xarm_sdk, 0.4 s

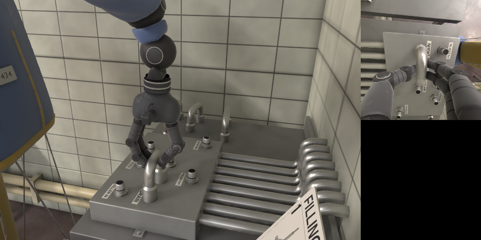R 580 -179 151, -6 1 -100, -98 19 6, 17, tips 0 -19 175, 15 20 178, -15 20 178. Camera 696 -840 550, -7 91 -40, 100 8 0
arm.set_servo_cartesian([580.1, -179.3, 151.3, 176.6, 0.0, -100.8])
arm.set_gripper_position(96)
arm.move_thumb(0.0, -19.3, 175.4)
arm.move_index(15.2, 20.3, 177.6)
arm.move_middle(-15.2, 20.3, 177.7)

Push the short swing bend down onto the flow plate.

arm.set_servo_cartesian([579.5, -180.3, 152.2, 176.6, -0.1, -100.7])
arm.set_gripper_position(45)
arm.move_thumb(0.0, -20.3, 175.4)
arm.move_index(15.2, 19.3, 177.6)
arm.move_middle(-15.2, 19.3, 177.7)
